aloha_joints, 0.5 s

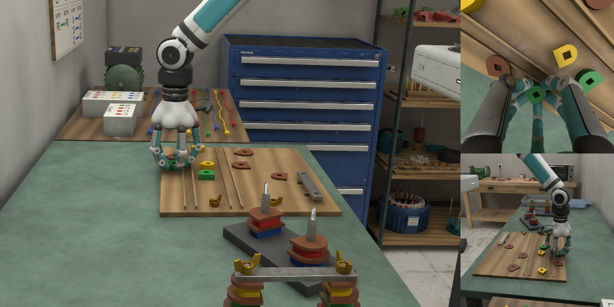R joints 15 64 73 0 43 -88, 678 -161 31, 0 0 -100, 29 96 0, 31, tips 0 -25 147, 21 -7 146, 13 17 146, -14 20 146, -22 -7 147. Torso joints 763. Base. Camera 671 1071 451, -9 -95 -31, -100 9 4
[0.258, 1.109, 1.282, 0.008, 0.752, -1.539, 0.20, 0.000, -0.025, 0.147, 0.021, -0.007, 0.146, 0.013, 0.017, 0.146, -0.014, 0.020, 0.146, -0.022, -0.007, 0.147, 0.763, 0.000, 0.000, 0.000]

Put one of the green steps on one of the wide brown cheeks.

[0.258, 1.056, 1.312, 0.009, 0.772, -1.540, 0.10, 0.000, -0.013, 0.141, 0.010, -0.003, 0.140, 0.003, 0.006, 0.138, -0.006, 0.007, 0.139, -0.006, -0.002, 0.139, 0.763, 0.000, 0.000, 0.000]
